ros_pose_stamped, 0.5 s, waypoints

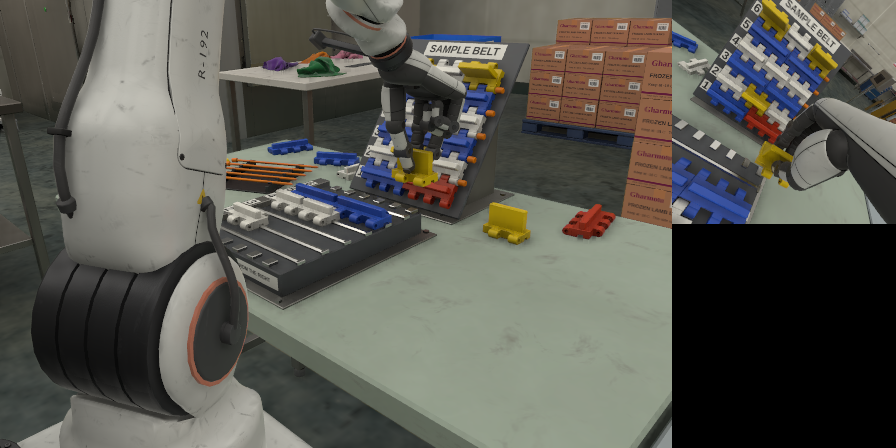R 660 240 138, 3 -1 -100, 100 1 3, 6, tips 21 51 176, 34 77 178, 8 79 178, -15 60 80, -31 59 72. Base. Camera -85 -353 402, 64 68 -37, 72 -69 -3
pose: {position: {x: 0.6598, y: 0.2399, z: 0.1381}, orientation: {x: 0.705, y: 0.709, z: 0.008, w: 0.012}}
gripper: {position: 0.0060}
thumb: {thumb_x: 0.0212, thumb_y: 0.0507, thumb_z: 0.1762}
index: {index_x: 0.0341, index_y: 0.0775, index_z: 0.1781}
middle: {middle_x: 0.0083, middle_y: 0.0787, middle_z: 0.1776}
ring: {ring_x: -0.0146, ring_y: 0.0603, ring_z: 0.0795}
little: {little_x: -0.0310, little_y: 0.0592, little_z: 0.0721}
base: {forward: 0.0000, left: 0.0000, turn_left: 0.000}

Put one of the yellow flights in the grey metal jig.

pose: {position: {x: 0.6312, y: 0.3801, z: 0.1202}, orientation: {x: 0.706, y: 0.708, z: 0.011, w: 0.011}}
gripper: {position: 0.0000}
thumb: {thumb_x: 0.0233, thumb_y: 0.0681, thumb_z: 0.1705}
index: {index_x: 0.0319, index_y: 0.0681, index_z: 0.1747}
middle: {middle_x: 0.0078, middle_y: 0.0708, middle_z: 0.1741}
ring: {ring_x: -0.0145, ring_y: 0.0603, ring_z: 0.0796}
little: {little_x: -0.0301, little_y: 0.0587, little_z: 0.0726}
